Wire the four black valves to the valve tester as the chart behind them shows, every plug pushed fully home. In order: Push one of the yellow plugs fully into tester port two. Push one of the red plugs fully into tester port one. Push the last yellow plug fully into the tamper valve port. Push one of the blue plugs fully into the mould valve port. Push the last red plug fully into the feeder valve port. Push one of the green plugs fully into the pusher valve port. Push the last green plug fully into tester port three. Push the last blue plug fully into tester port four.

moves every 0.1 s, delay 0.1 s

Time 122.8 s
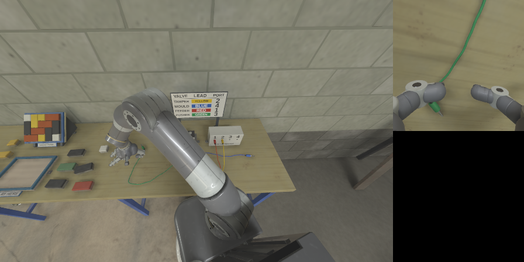C548 R397691364487598513405491469033t500471658i530625657m500527660r470624657e471557322

R508507535498483499500
R508509536499483499500
R507511536499483499500
R507511534499484499500
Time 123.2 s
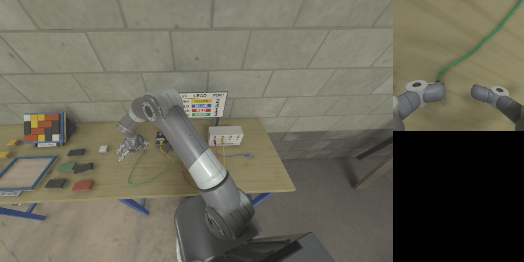C548 R400695380486599507416492446033t500471658i530625657m500527660r470624657e477565336

R506509526499488499500
R503506516500493499500
R501503507
hold
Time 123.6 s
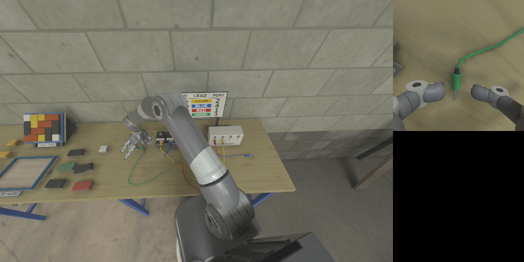C548 R402698388487599504424493436033t500471658i530625657m500527660r470624657e478571342

hold
hold
R499508500t500504500m500496500
R499517500500501500500m500495500
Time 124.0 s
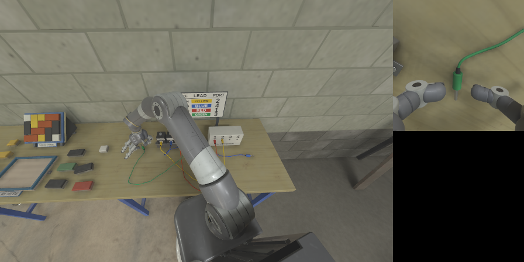C548 R402699388487599504424493436032t500471658i530625657m500527660r470624657e478572342

R499520501500502500500t500504500m500495500
R499518500t500503500m500495500
R499512500t500503500m500495500
R500508499m500495500
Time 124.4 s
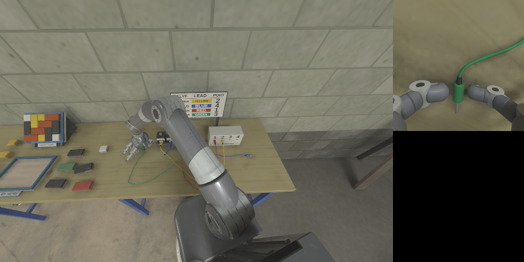C548 R402706389487599505422493437021t500476656i530625657m500520660r470624657e475576343

Rt500502501m500495500
Rt500502502m500495500
Rt500502502m500495500
Rt500503502m500495500
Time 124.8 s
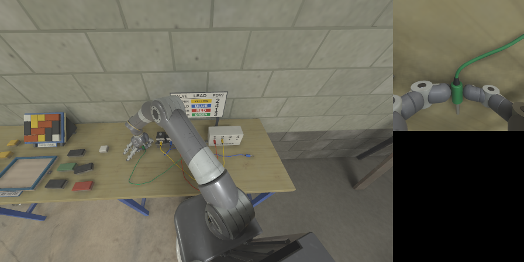C548 R402706389487599505422494437014t500478656i530625657m500515660r470624657e475576343

Rt500498502m500500501
Rt500504499i500497502m500492495r500497503
R499504498t500510496i500494505m500482489r500493506
R499499498t500515493i500493506m500476484r500493506
R499491498t500514494i500492506m500478486r500492506
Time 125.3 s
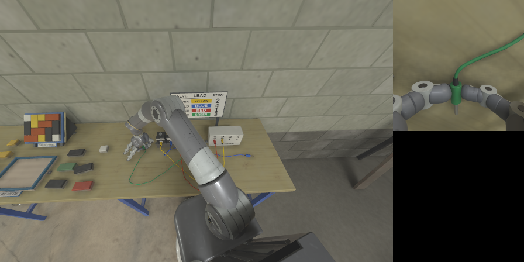C548 R402706389487599505422493437009t500479655i530621660m500512658r470620661e476576343

R500483499t500516493i500492506m500476485r500492506
R500479500i500492506r500492506
R500480500i500492505r500492505
R500488500i500492505r500492505
